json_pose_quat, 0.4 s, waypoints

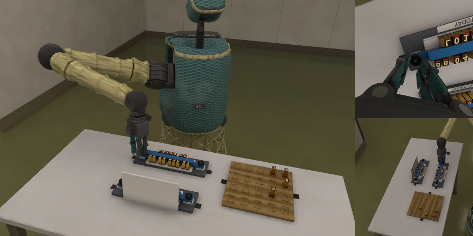R 529 -286 935, 1 1 -100, 77 64 1, 25. Base. Camera 1622 -180 1703, -87 4 -49, 3 100 2
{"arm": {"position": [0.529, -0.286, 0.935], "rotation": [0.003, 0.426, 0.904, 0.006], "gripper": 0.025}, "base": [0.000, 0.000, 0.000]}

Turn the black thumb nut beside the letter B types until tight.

{"arm": {"position": [0.519, -0.288, 0.934], "rotation": [-0.002, 0.754, 0.657, 0.005], "gripper": 0.019}, "base": [0.000, 0.000, 0.001]}
